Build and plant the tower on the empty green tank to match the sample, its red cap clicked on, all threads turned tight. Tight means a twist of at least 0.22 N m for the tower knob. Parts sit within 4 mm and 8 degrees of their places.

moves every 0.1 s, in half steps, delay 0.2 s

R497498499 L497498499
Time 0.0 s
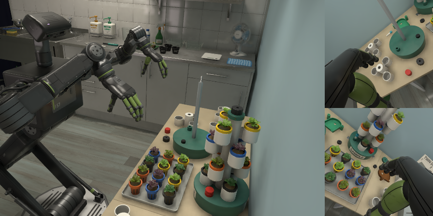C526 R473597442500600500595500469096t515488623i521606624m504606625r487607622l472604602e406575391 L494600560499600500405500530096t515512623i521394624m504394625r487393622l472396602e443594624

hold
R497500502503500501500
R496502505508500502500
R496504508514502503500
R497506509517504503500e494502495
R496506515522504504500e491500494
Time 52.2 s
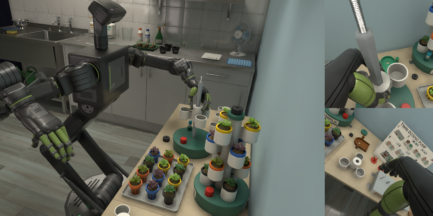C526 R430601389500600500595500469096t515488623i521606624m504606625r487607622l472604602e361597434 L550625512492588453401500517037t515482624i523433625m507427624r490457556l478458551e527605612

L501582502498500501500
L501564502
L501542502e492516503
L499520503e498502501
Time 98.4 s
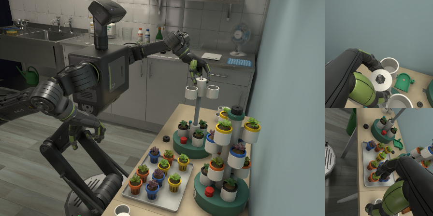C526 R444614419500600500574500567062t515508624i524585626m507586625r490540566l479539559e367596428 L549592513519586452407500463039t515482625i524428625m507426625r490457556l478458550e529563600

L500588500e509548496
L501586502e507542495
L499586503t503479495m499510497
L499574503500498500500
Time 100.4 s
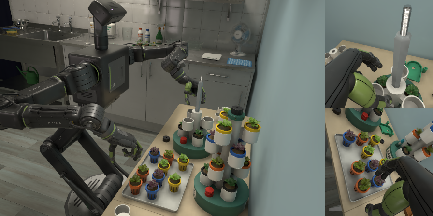C526 R476637427499600501590501544063t515508624i524585626m507586625r490540566l479539559e381590418 L547617524517587453406500465062t515492625i524415625m507414625r490458560l478460554e529576613

R512564507 L524506610511526502500r500500502e426516618
R501538502499502498500 L524506610511526502500r500500502e418516607
L524506610511526502500r500500502l500500502
R498498501500500500500 L521506609512528499500r500501501
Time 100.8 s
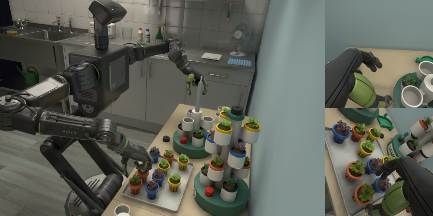C526 R484653430500600500593500538063t515508624i524585626m507586625r490540566l479539559e390588414 L552616548507590458402499482061t515492625i524415625m506415625r490459564l478461558e516577640

L517508610513528498500r500501501l501500501
L509510610513528498500
L502510610513528498500
L492508609513528498500
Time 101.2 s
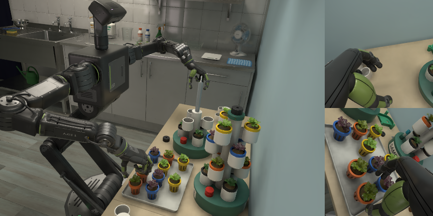C526 R484655430500600500593500537063t515508624i524585626m507586625r490540566l479539559e390588414 L556618572499594465400500502061t515491625i524415625m506415625r490460566l478461559e497581657

L481508607513530498500
L472510604514530495500
L463510602514530495500e417516520
L454508599512530497500e419522516
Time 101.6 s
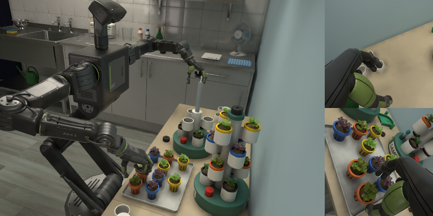C526 R484655430500600500593500537063t515508624i524585626m507586625r490540566l479539559e390588414 L554620596493596474403500523061t515491625i524415625m506415625r490460566l479461559e479584666

L446508595511528495500e416522511
L441510591513528494500e415520507
L437510589513528494500e421522501
L433508587511528495500e425526496
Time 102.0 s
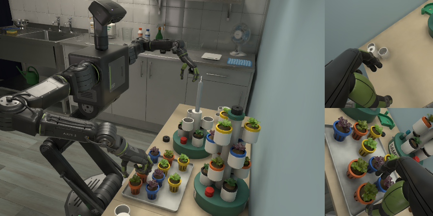C526 R484655430500600500593500537063t515508624i524585626m507586625r490540566l479539559e390588414 L544623618493598484410500543061t515491625i524415625m506415625r490460566l479461559e461589670

L432508585511526495500
L432508585510526493500
L435508586510526493500
L441508574508524494500
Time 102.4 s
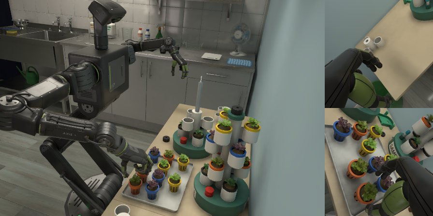C526 R484655430500600500593500537063t515508624i524585626m507586625r490540566l479539559e390588414 L530625638496600493420501561061t515491625i524415625m506415625r490460566l479461559e444594670

L455506558507520495500
L476504533e487510495
hold
hold
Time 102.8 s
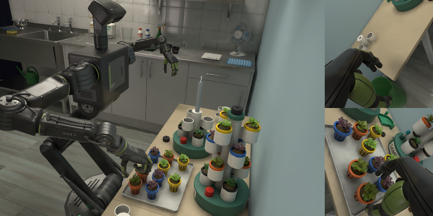C526 R484655430500600500593500537063t515508624i524585626m507586625r490540566l479539559e390588414 L517627654500600499432501573061t515491625i524415625m506415625r490460566l479461559e432597667

hold
hold
hold
R502500499 L502498496
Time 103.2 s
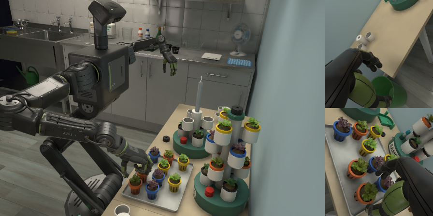C526 R484655430500600500593500537063t515508624i524585626m507586625r490540566l479539559e390588413 L516627655500600500433500574061t515491625i524415625m506415625r490460566l479461559e432598667

R503500498
hold
hold
hold
R503520501
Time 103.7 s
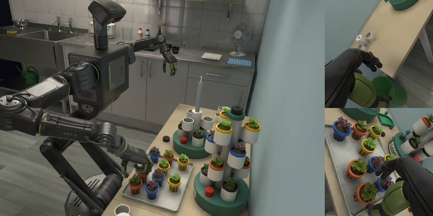C526 R484655430500600500593500537063t515508624i524585626m507586625r490540566l479539559e390588413 L516627655500600500433500574061t515491625i524415625m506415625r490460566l479461559e432598667

R503538501
R502540499
R503534498
R502532499
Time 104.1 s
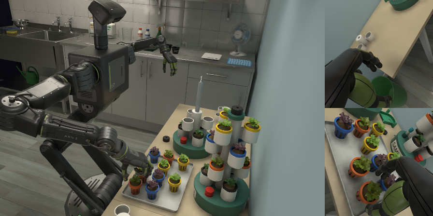C526 R484660430500600500593500537063t515508624i524585626m507586625r490540566l479539559e392587413 L516627655500600500433500574061t515491625i524415625m506415625r490460566l479461559e432598667

R502528499
R502516499
hold
hold
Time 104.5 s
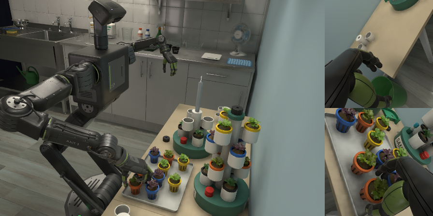C526 R484666430500600500593500537063t515508624i524585626m507586625r490540566l479539559e395587412 L516627655500600500433500574061t515491625i524415625m506415625r490460566l479461559e432598667

R500500500t500505500i500496500m500495500
hold
Ri500496500m500495500
Rt500504500i500495500m500495500
Rt500504500i500495500m500495500
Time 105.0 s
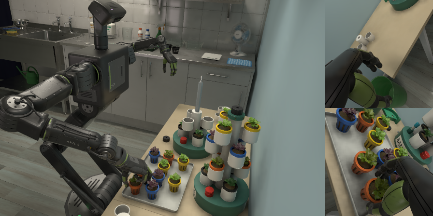C526 R484667430500600500593500537055t515512624i524582626m507582626r490540566l479539559e395587412 L516627655500600500433500574061t515491625i524415625m506415625r490460566l479461559e432598667

Rt500504500i500495500m500495500
Rt500499500i500494500m500499500
Rt500500499i500499500m500499500
Rt500505499i499498499m500497499
Rt501512499i499497499m500495499r500500498l500501498
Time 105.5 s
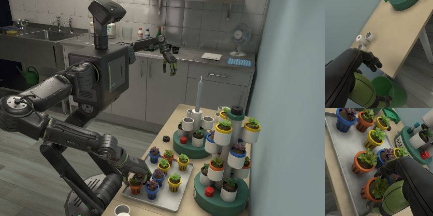C526 R484667430500600500593500537048t515513625i524576626m507577626r490540566l479539559e395587412 L516627655500600500433500574061t515491625i524415625m506415625r490460566l479461559e432598667

Rt501513499i499495499m500494498r500500497l501500497
Rl501500497
Ri500493499m500493498r500500497l501501497
Rt500512499r500500497l500500498
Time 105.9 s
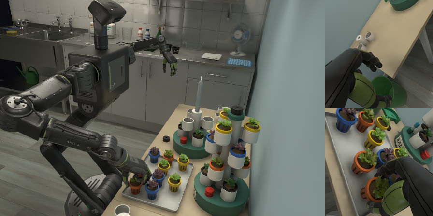C526 R484667430500600500593500537046t515515624i524576625m507576625r490540564l479539557e395587412 L516627655500600500433500574061t515491625i524415625m506415625r490460566l479461559e432598667

Rr500500497l500500498
Rr500500497l500500498
R502494499
R502472499
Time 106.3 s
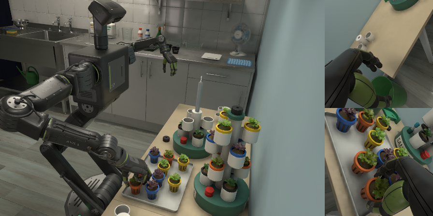C526 R484667430500600500593500537046t515515624i524575625m507576625r491540560l479539554e395587412 L516627655500600500433500574061t515491625i524415625m506415625r490460566l479461559e432598667

R503446498i499494499r499501498l500501498
R504420499
R508406509500502500500
R526414531500508500500t501513498r500501499l500501499
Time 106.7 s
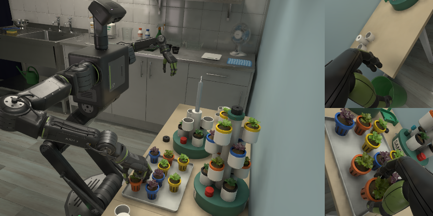C526 R485661430500600500593500537046t515515624i524575625m507576625r490540558l479540552e393587413 L516627655500600500433500574061t515491625i524415625m506415625r490460566l479461559e432598667

R543430553500512500500
R555446569501514502500
R560456578503516501500m500494499r500502499
R562462581502518499500
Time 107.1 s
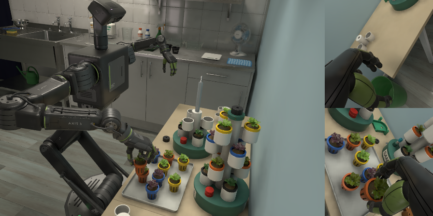C526 R489642436500600500595500532046t515515624i524575625m507576625r490541556l478541551e394586412 L516627655500600500433500574061t515491625i524415625m506415625r490460566l479461559e432598667

R562464581502518499500e603470488
R561462579503516501500e614462497
R560462578503516501500e617462508
R560464580502518499500e619460518
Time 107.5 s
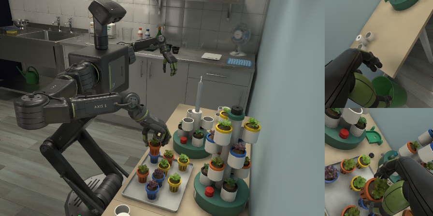C526 R503634453500600500598500520046t515515624i524575625m507576625r490543556l478541551e414582408 L516627655500600500433500574061t515491625i524415625m506415625r490460566l479461559e432597667

R560462580502518499500 L502498499
R560460578502518499500
R560462578503518501500
R560462578503516501500
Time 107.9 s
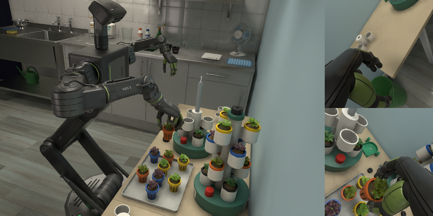C526 R516625471500600500600500507046t515515624i524575625m507576625r490543556l478541551e440573411 L516627655500600500433500574061t515491625i524415625m506415625r490460566l479461559e432598667

R559464579500516500500e598460569
R559466579500518500500e589456577
R556472575502516499500
R541502557502512499500
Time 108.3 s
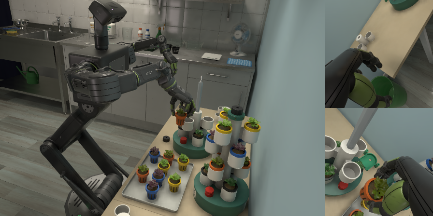C526 R529617488500600500600500494046t515515624i524575625m507576625r490543556l478541551e463565424 L516627655500600500433500574061t515491625i524415625m506415625r490460566l479461559e432598667

R524530532500508500500
R510526510
Rt502512499
R497500499502500499500
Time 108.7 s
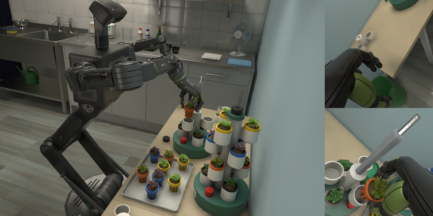C526 R539617501500600500599500485046t515515624i524575625m507576625r490543556l478541551e476562437 L517627655500600500433500574061t515491625i524415625m506415625r490460566l479461559e432598667

hold
R499498498
R499500498
R497512495497500499500
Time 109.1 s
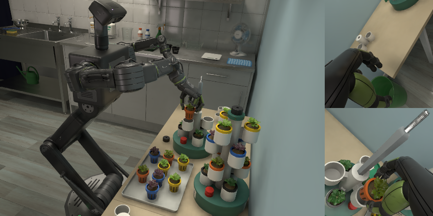C526 R539618501500600500599500484046t516514624i524575625m507575625r490543556l478541551e477563437 L516627655500600500433500574061t515491625i524415625m506415625r490460566l479461559e432598667

R495524493493500500500
R495528496
R496528498
R497528499
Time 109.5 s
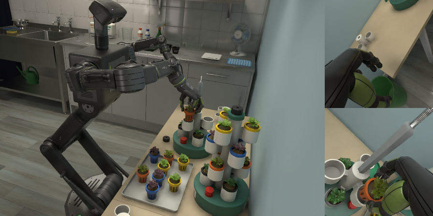C526 R539621501500600498599499484046t516514624i524575625m507575625r490543556l478541551e478564438 L516627655500600500433500574061t515491625i524415625m506415625r490460566l479461559e432598667

R499528498
R497528499
R497526499e505508504
R499514498t500513498m500495499
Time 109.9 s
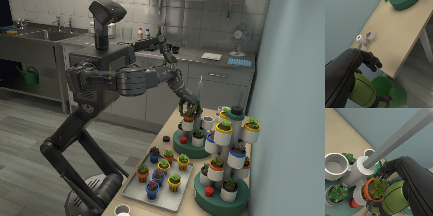C526 R539628501500600497599499484046t516514624i524575625m507575625r490543556l478541551e479568438 L516627655500600500433500574061t515491625i524415625m506415625r490460566l479461559e432598667

hold
hold
Rt500506500i499497500m500497500
Rt501500500i500499500m500499500
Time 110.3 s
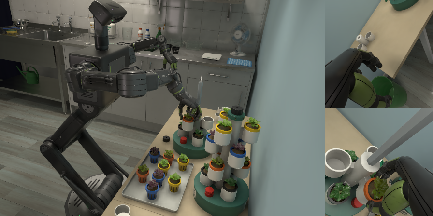C526 R539631501500600497599499484046t516515624i524575625m506575625r490543556l478541551e479569438 L516627655500600500433500574061t515491625i524415625m506415625r490460566l479461559e432598667

R499500498t500498500i500502500m500502500
Rt500496500i500504500m500504500
Rt500492500i500510500m500511500r500499502l500499501
Rt500494500m500509500r500497503l501498505
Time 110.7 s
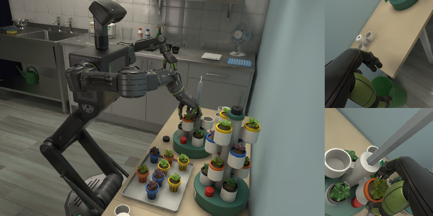C526 R539631501500600497599499484049t516512624i524577625m506577625r490543556l478541551e479569438 L516627655500600500433500574061t515491625i524415625m506415625r490460566l479461559e432598667

Rt499498500r500498506l500499504
Rm500501500r500499504l500499503
Ri499500500l500499504
Rr500500502l501499504
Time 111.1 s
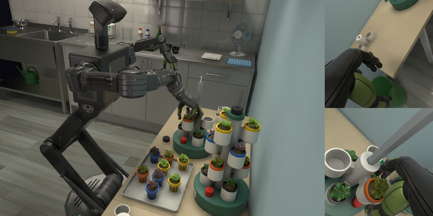C526 R539631501500600497599499484064t515507625i524586625m506586625r490540560l478540555e479569438 L516627655500600500433500574061t515491625i524415625m506415625r490460566l479461559e432598667

R499484498l501500504
R501456497r500500502l501500502
R501436484500496500500r500500502
R500428464500490500500r500500502
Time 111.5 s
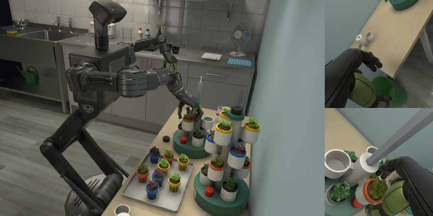C526 R539629501500600497599499484063t515507625i523586625m506586625r490540563l479539559e479568438 L517627655500600500433500574061t515491625i524415625m506415625r490460566l479461559e432598667

R499456442500484500500r500500502
R501506420502478499500e443514442
R490550415503474501500
R471566423503472501500
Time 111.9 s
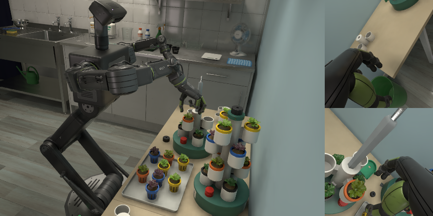C526 R539618492501600497600499493063t515507625i523586625m506586625r490540565l479539560e472564432 L516627655500600500433500574061t515491625i524415625m506415625r490460566l479461559e432598667

R449570440502470499500
R429566459502472499500
R421568476501474502500
R427574485501478502500
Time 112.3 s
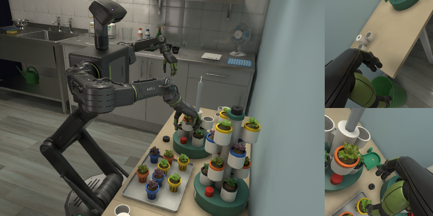C526 R531633477501600499599499515063t515507625i523586625m506586625r490540566l479539560e457573418 L517627655500600500433500574061t515491625i524415625m506415625r490460566l479461559e432598667

R447578490500486500500e462532483
R474578494500494500500
R493558497501498502500
R499526498
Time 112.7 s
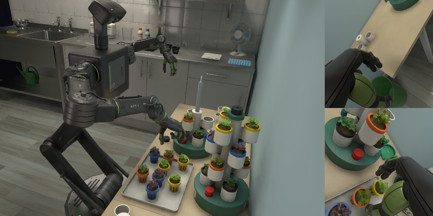C526 R517649474501600499596500528063t515507625i523586625m506586625r490540566l479539560e444582412 L516627655500600500433500574061t515491625i524415625m506415625r490460566l479461559e432598667

hold
R499498498
hold
hold
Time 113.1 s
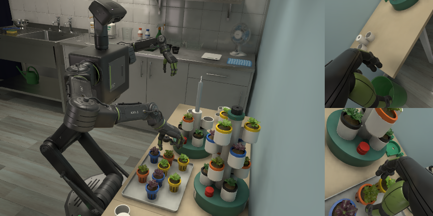C526 R517655474500600500596500529063t515507625i523586625m506586625r490540566l479539560e445585412 L516627655500600500433500574061t515491625i524415625m506415625r490460566l479461559e432597667

R501518494
R502536492
R502540492
R502534496
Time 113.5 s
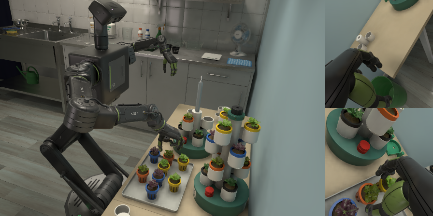C526 R517657474500600500596500529063t515507625i523586625m506586625r490540566l479539560e445586412 L516627655500600500433500574061t515491625i524415625m506415625r490460566l479461559e432597667

R501532497
R499528498
R499516498502498499500
hold
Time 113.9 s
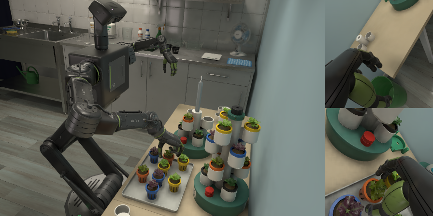C526 R518665473500600500596501529063t515507625i523586625m506586625r490540566l479539560e446590413 L516627655500600500433500574061t515491625i524415625m506415625r490460566l479461559e432597667

hold
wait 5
Rt500504500i500495500m500495500
hold
R499498498t500504500i500495500m500495500
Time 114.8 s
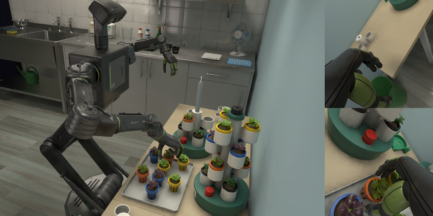C526 R517666473500600500596500530063t515507625i523586625m506586625r490540566l479539560e445592413 L516627655500600500433500574061t515491625i524415625m506415625r490460566l479461559e432597667

Rt500504500i500495500m500495500
Rt500504500i500495500m500495500
Rt500504500i500495500m500495500
Rt500499500i500499500m500495500
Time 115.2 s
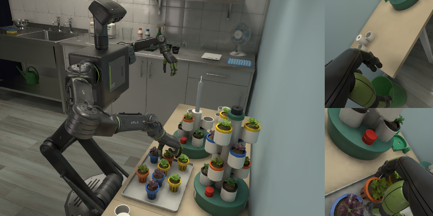C526 R517666473500600500596500530053t515512625i523579625m506580626r490540566l479539560e445592412 L516627655500600500433500574061t515491625i524415625m506415625r490460566l479461559e432597667

Ri500501500m500494500
Rt500504500i500498500m500499500
Rt501511499i500496500m500498499r500500498l500501498
Rt501515498i500494499m500497498r500500497l501500497
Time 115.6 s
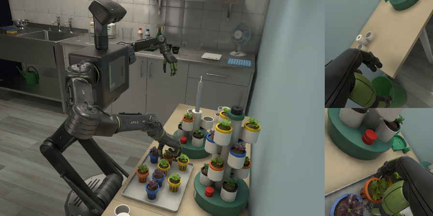C526 R517666473500600500596500530049t515512625i523577625m506574626r490540566l479539560e445591412 L516627655500600500433500574061t515491625i524415625m506415625r490460566l479461559e432597667

Rt500513498m500495498l501500497
Rt500513498i499492499m500493498r500500497l501500497
Rt500512499r500500497
Rl500500498
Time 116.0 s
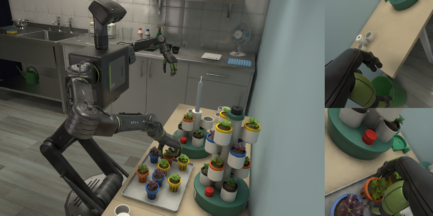C526 R517666473500600500596500530046t515515624i524576625m507576625r490540563l479539557e445591412 L516627655500600500433500574061t515491625i524415625m506415625r490460566l479461559e432597667

Rr500500497l500500498
hold
Rt501513498i500494499r500501497l500501498
R500486500
